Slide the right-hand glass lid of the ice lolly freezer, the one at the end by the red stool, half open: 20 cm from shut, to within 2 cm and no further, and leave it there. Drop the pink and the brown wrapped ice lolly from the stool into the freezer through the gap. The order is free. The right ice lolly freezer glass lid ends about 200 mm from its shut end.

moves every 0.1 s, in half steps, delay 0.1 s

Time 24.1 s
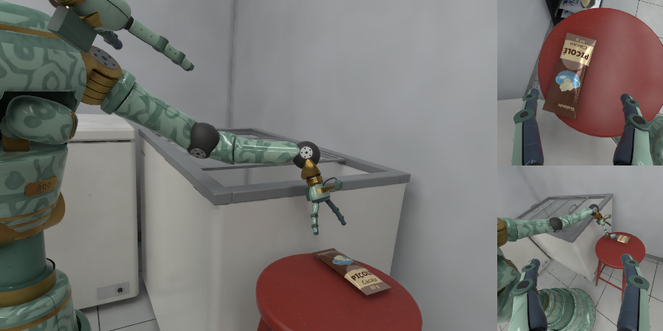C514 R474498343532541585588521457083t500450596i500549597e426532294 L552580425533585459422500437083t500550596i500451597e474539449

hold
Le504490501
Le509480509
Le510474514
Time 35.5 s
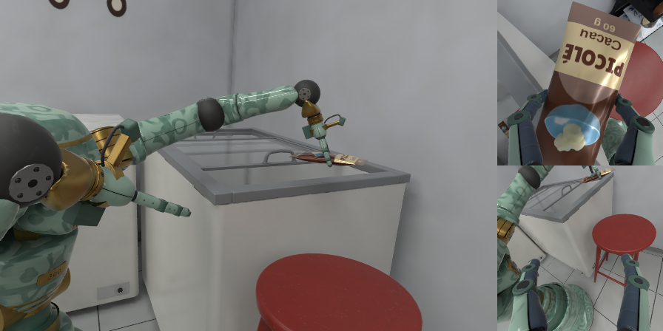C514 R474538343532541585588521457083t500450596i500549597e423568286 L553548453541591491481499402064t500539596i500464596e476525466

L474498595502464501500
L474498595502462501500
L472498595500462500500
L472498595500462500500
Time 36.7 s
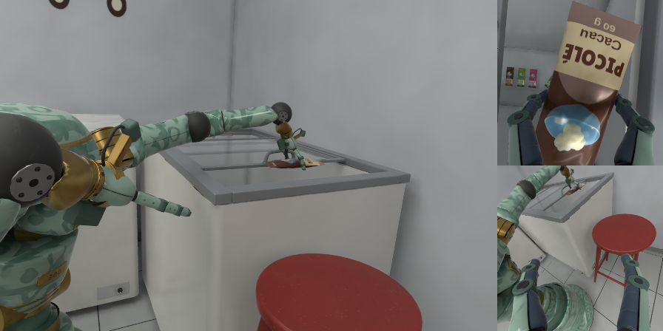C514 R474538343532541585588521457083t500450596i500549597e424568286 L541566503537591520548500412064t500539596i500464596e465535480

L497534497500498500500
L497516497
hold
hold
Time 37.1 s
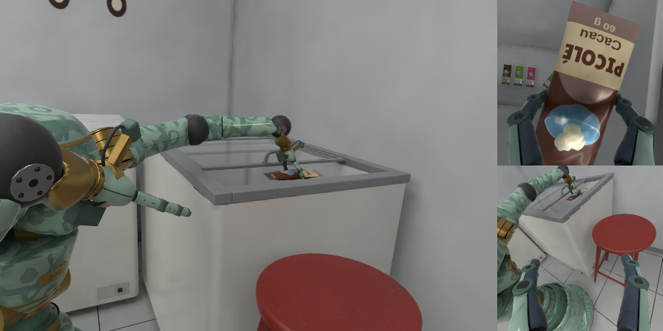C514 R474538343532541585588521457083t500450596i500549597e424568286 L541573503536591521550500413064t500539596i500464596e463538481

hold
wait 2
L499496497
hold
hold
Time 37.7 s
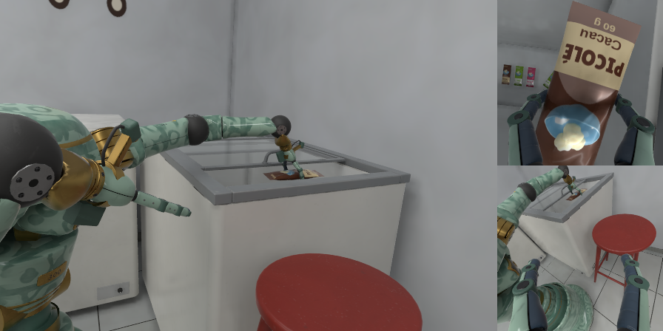C514 R474538343532541585588521457083t500450596i500549597e424568286 L541573502536591521550500413064t500539596i500464596e463538481

hold
Lt500492501i500511501
Lt500501500i500500501
Lt500502500i500498500
Lt500504500i500497500
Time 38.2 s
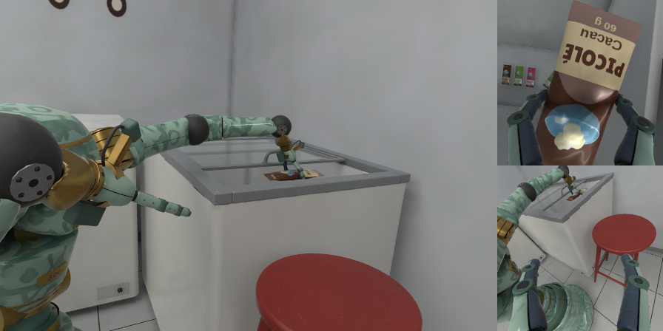C514 R474538343532541585588521457083t500450596i500549597e424568286 L542573502536591521550500413068t500541596i500462597e464537481

Lt500507500i500490500
Lt500509500i500488500
Lt500505500i500492500
Li500498500
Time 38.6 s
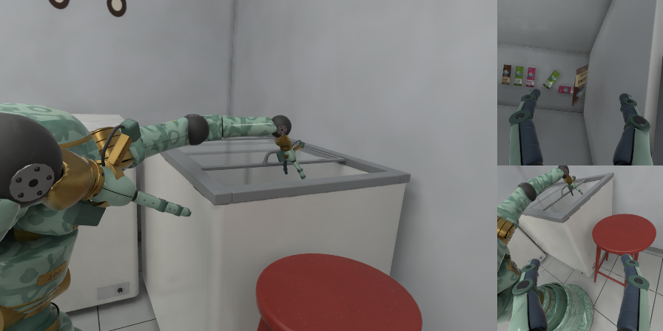C514 R474538343532541585588521457083t500450596i500549597e424568286 L541573502536591521550500413083t500550596i500451597e464537481

L497490497
L497478497
L498456495
L501428492
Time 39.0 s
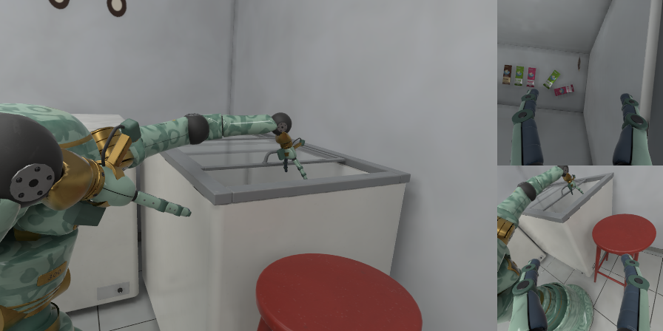C514 R474538343532541585588521457083t500450596i500549597e424568286 L542570502536591521550500413083t500550596i500451597e464537481

L501412492
L501408492
L499420491
L499444493
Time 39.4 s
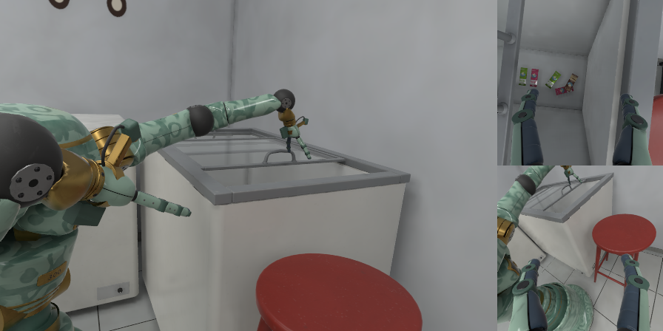C514 R474538343532541585588521457083t500450596i500549597e424568286 L542552501536591521550500413083t500550596i500451597e467531477

L498468495
hold
hold
hold
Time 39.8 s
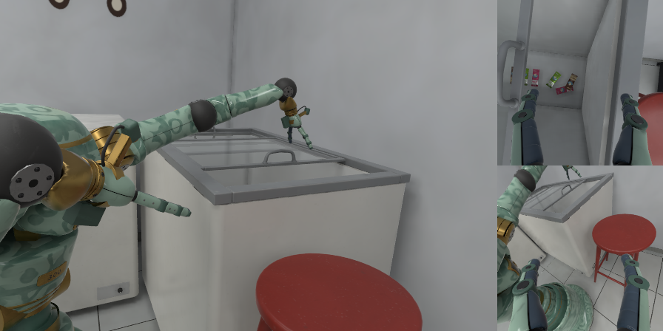C514 R474538343532541585588521457083t500450596i500549597e424568286 L543546500536591521550500413083t500550596i500451597e469527474

hold
hold
L496498500
hold
L496498498
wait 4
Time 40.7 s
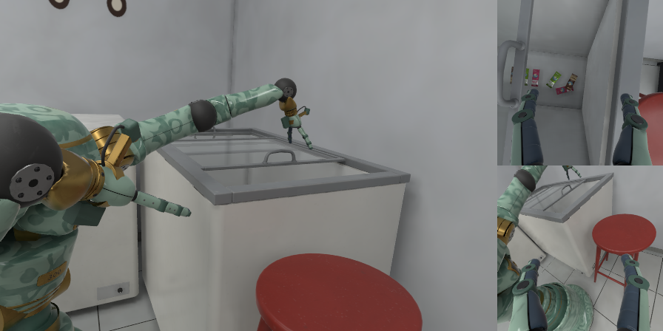C514 R474538343532541585588521457083t500450596i500549597e424568286 L543547500536591521550500413083t500550596i500451597e469527474

hold
hold
hold
hold
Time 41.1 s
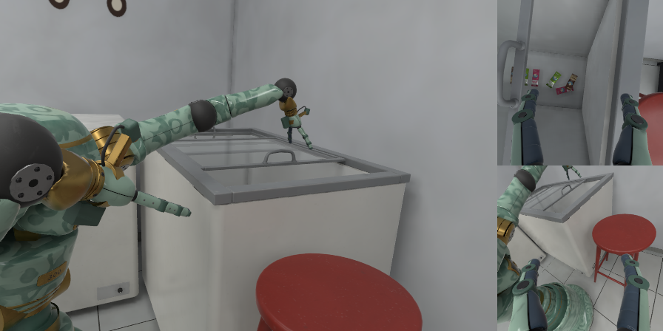C514 R474538343532541585588521457083t500450596i500549597e424568286 L543547500536591521550500413083t500550596i500451597e469527474

hold
hold
hold
hold
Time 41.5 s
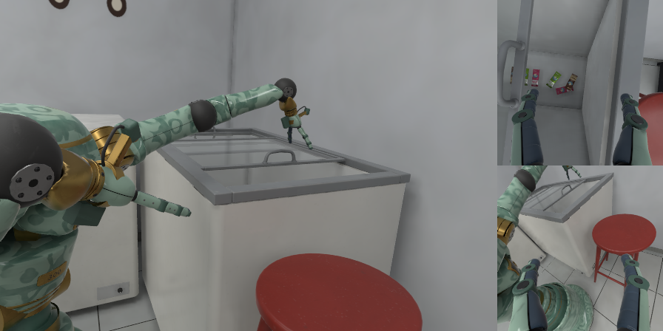C514 R474538343532541585588521457083t500450596i500549597e424568286 L543547500536591521550500413083t500550596i500451597e469527474

hold
hold
hold
hold
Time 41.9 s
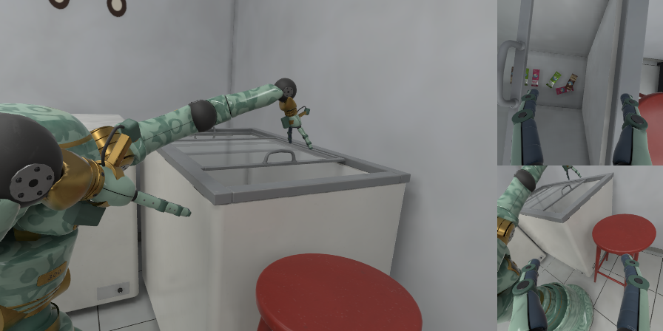C514 R474538343532541585588521457083t500450596i500549597e424568286 L543547500536591521550500413083t500550596i500451597e469527474

done
